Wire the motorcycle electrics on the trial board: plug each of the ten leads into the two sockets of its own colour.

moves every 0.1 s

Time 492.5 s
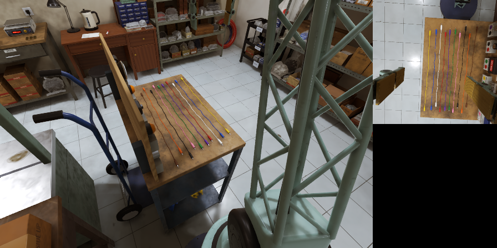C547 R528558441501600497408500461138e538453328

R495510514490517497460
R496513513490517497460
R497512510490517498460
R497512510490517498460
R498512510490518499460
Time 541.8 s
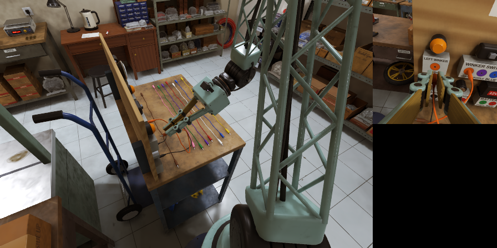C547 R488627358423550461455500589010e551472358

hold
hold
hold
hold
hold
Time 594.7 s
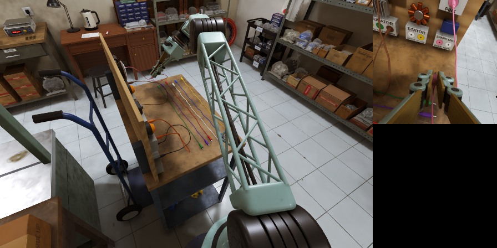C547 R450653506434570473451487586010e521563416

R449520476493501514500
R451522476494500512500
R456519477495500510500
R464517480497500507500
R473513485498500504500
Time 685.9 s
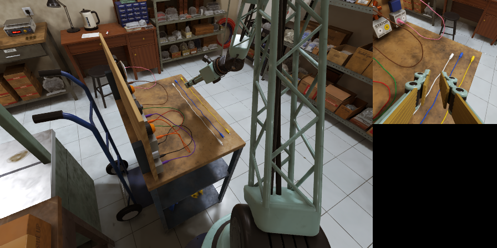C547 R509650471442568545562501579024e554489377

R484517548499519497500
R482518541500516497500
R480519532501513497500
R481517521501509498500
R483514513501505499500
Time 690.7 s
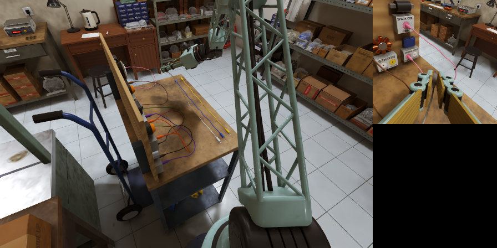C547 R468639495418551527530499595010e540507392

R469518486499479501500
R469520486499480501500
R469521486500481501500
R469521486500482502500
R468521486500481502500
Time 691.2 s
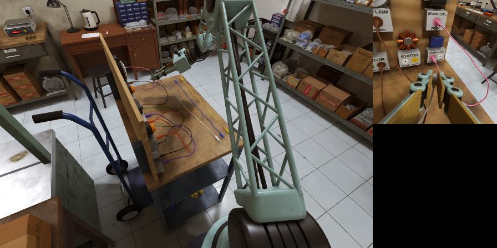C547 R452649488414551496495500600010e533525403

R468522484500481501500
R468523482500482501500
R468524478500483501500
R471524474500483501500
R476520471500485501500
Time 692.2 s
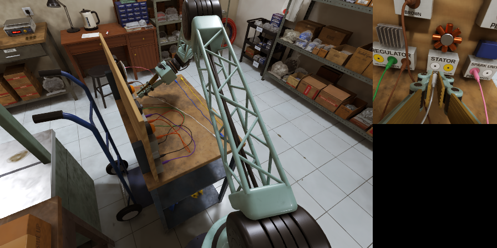C547 R433665466422550462455499589010e515547410

hold
hold
R496500498
R493499496
R491499494
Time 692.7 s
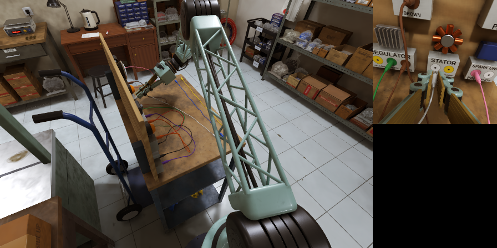C547 R431665465423550461455500589010e514547410

R492499495
R492500496
R494500498
R495500498
R496500498
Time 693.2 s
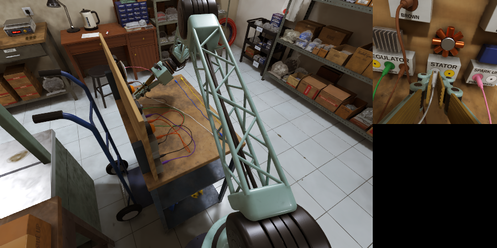C547 R428665464423550461455500589010e512546409

R495500497
R494501497
R494501497
hold
hold
R497501498
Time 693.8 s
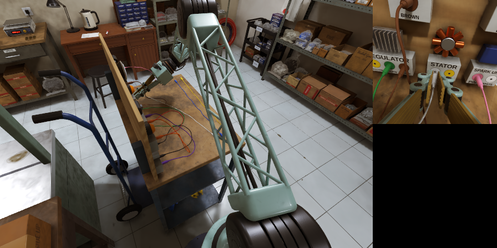C547 R427665464423551461455500589010e511545409

R499501500
R501501501
R502500501
R502500501
hold
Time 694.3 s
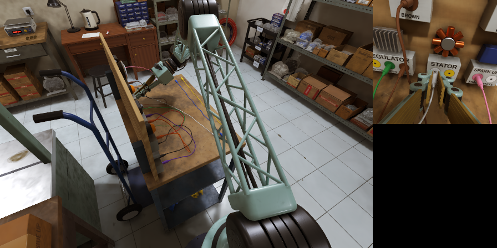C547 R428665464423550461455500589010e512546409

hold
hold
hold
hold
R500500500500498500500
R500500500500497500500
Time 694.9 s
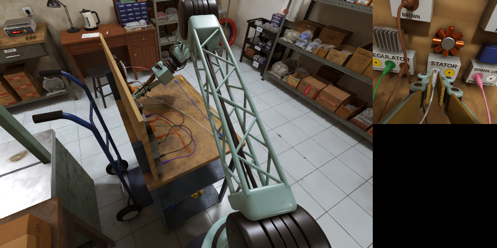C547 R429665464423550461454500589010e512546410

hold
hold
R498500499
R497500498
R496500498
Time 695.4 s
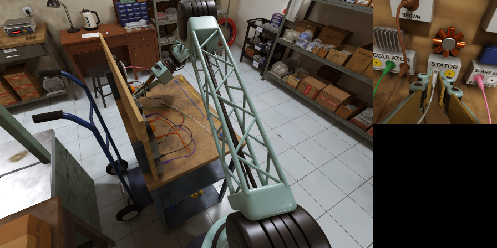C547 R428665464424550459453500588010e512547410

R496500498
R495500497
R494500497
hold
hold
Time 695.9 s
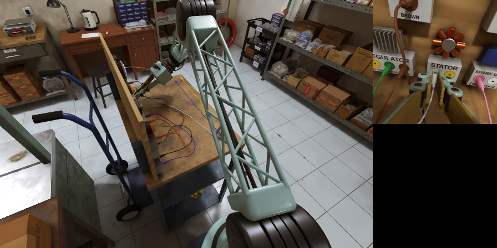C547 R427665463424551459452500588010e510547409

R495500497
R491500495499500501500
R488501494
R488501494
R488501493
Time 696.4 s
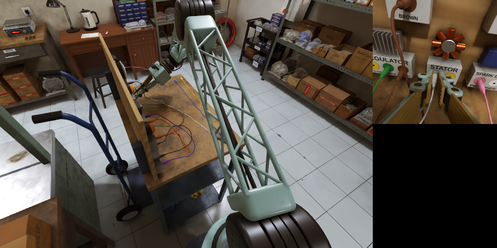C547 R424665462424551459452500588010e509547409

hold
hold
R496501498
R499500499
R500500500500500501500
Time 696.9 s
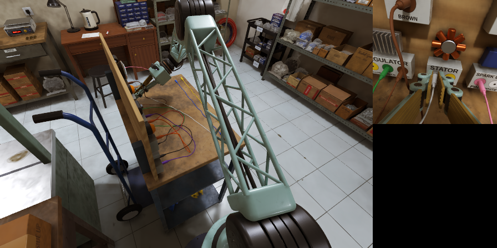C547 R425665462424551459453500588010e509547409

R500500500
R500500500
hold
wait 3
R502500501
hold
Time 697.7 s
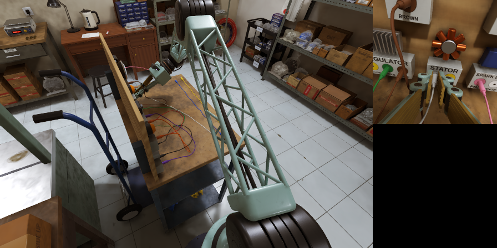C547 R425665462424550459453500588010e510547409

hold
R502500501500500500513
hold
hold
hold
hold
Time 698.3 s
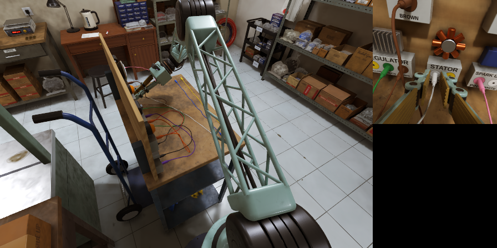C547 R425665463424550459453500588024e510547409

hold
R505496502
R515490507500500499500
R527482513501500497500
R535475518502500495500
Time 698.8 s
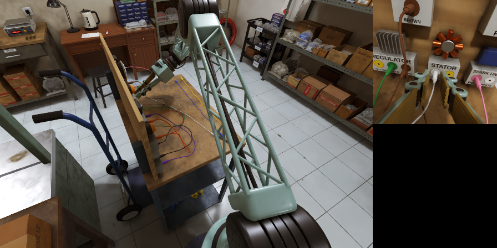C547 R431662465424551459453500588024e513544409

R541472521503499494500
R543471522504499493500
R543471522504498493500
R542471521505495492500
R542474521505491491500
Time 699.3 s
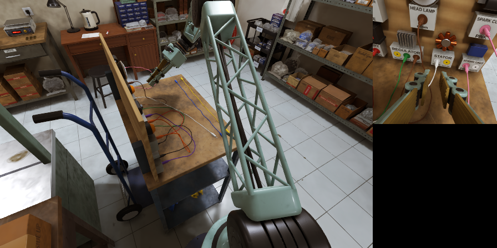C547 R451648475431561462451500587024e524535407

R541476519505486492500
R540481516504483493500
R540487511504481494500
R539493503504481494500
R539501494504480496500
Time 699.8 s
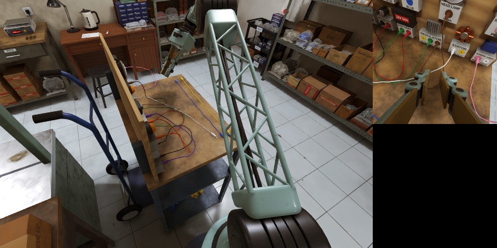C547 R474637483453574452428499570024e527543410

R537507485503480497500
R535511480502480497500
R532512477501479497500
R530512475501479498500
R529513474500479498500
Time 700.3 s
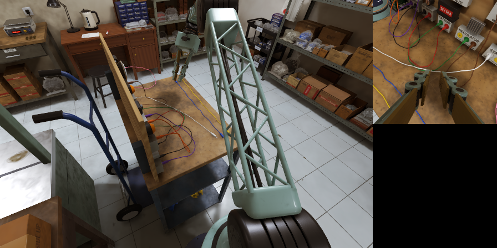C547 R490641475471577444411499545024e527540410

R529512474500478498500
R527514474499478498500
R527513472498478498500
R527513471497479498500
R527513471497479499500
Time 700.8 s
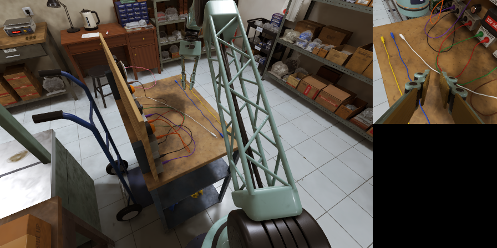C547 R505648461492577437401499511024e525535407

R527514470497479498500
R527515468497479498500
R526515465496479498500
R527516462496479498500
R523516461497481497500
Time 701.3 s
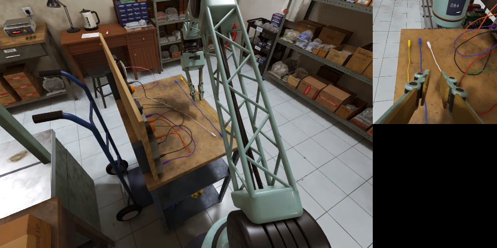C547 R519655445515573434403499477024e521527403

R516513462498485498500
R510510468498490498500
R505508476
R501505486499498499500
R499502493
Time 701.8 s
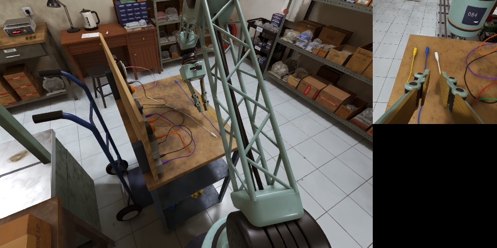C547 R526661429529571436409500460024e518520398

hold
hold
hold
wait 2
R499501499
hold
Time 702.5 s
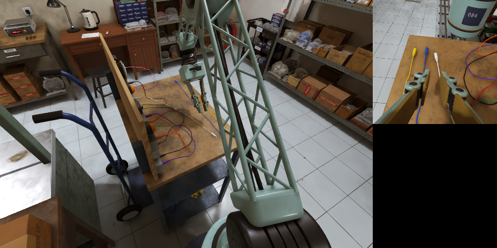C547 R526661428529571435409500459024e517520398

hold
hold
R503502491497497499500
R507505482495494498500
R509509475492492496500
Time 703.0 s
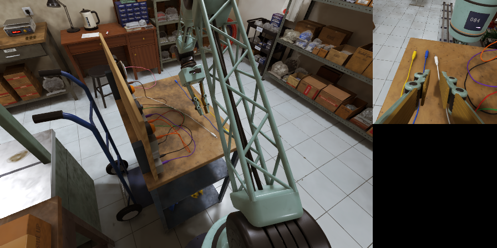C547 R527663423534567434411500454024e516521398

R510510474491490494500
R510512474490489493500
R509511473490489493500
R512514471492491494500
R513518470494493496500
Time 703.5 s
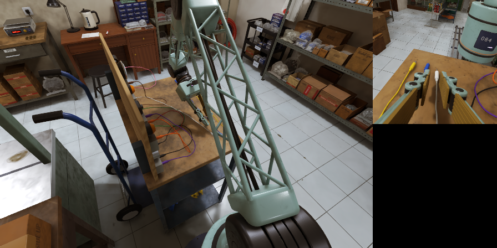C547 R532668410550553432419500441024e508528400

R512519472496496498500
R510519478
R507516487
R504511493
R501506498
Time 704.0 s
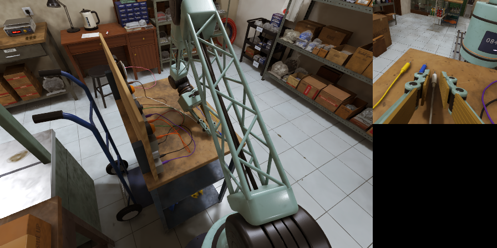C547 R537677400554549432422500438024e506532402

hold
hold
R500501501501500500476
hold
R500501500500500500500
hold
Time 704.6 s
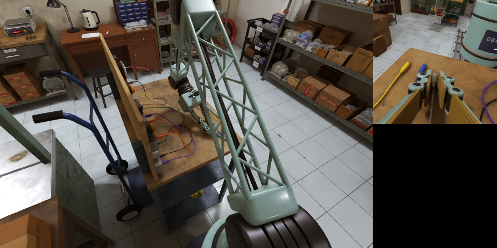C547 R537678400554550432422500438011e506532402

hold
hold
hold
hold
R500487503
R500474507501501501500
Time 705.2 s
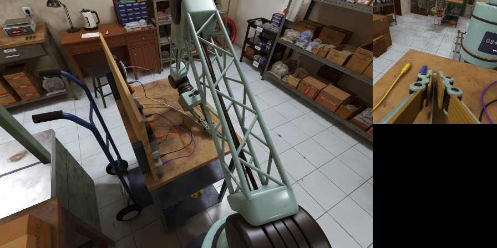C547 R537674401554550432422500438010e506532402

R497465520502506502500
R493467533502511503500
R488474545501516504500
R484482548501518505500
R481488548502519505500
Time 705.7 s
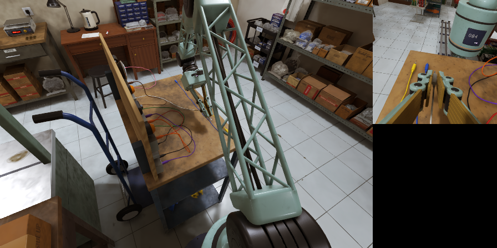C547 R531660421534557425410497457010e516527402

R479490545503520504500
R479491543504520504500
R479492541504520505500
R478492539504520505500
R478492537505520505500
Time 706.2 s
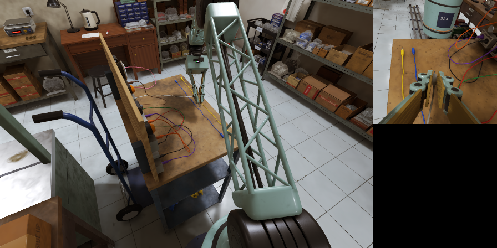C547 R520655442504563423401493489010e527537408

R477492537505521504500
R477491536505521504500
R476492536504521504500
R475492535504521504500
R475492536504521504500
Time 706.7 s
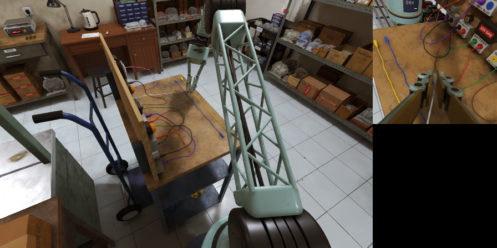C547 R508650461476569431403488522010e534543411

R474492535503522504500
R474493535503522504500
R473493536503522504500
R472492537503522504500
R470491538503522504500
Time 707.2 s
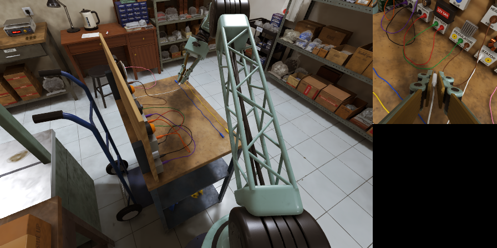C547 R494646479452570447417483553010e539547413

R468491538503522504500
R466491539502521504500
R463491540502521505500
R460492539502521506500
R456493536501520507500
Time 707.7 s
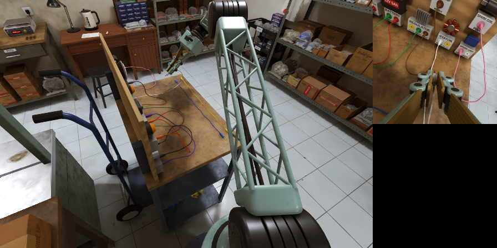C547 R476641498433567467440478577010e538549413

R452496531501517507500
R448505517500511507500
R446514503499505507500
R447522492498503507500
R450527486497502507500
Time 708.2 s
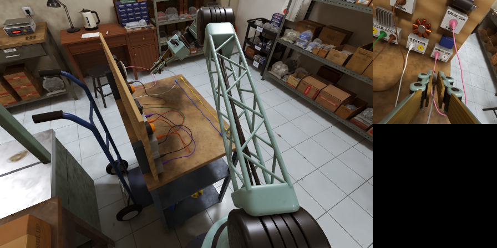C547 R453645503424560474452475584010e528554414

R452530482498501506500
R453532483498500506500
R453531486497500505500
R454529493498501504500
R457524500498501504500
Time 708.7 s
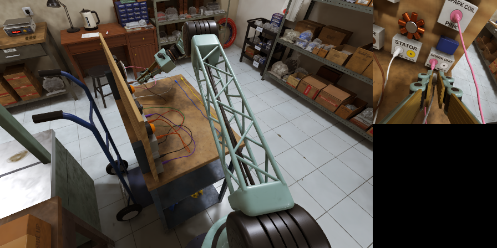C547 R426661496419551472454475585010e516564415

R464518505
R473511509500501503500
R481507508
R491503505
R496501502
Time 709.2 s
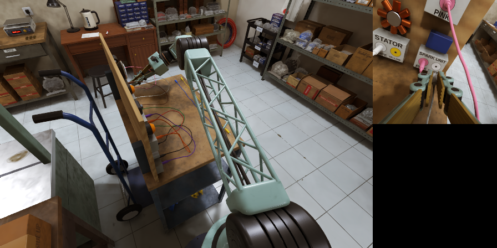C547 R416665499417548471455474586010e509579417

hold
hold
hold
hold
R497500498499502500500
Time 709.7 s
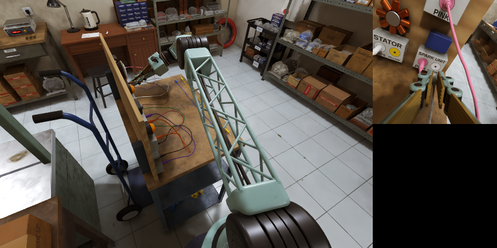C547 R415665499417548472456474586010e509578417

R494501496499503501500
R492501495
R492500496
R493499496
R494500497
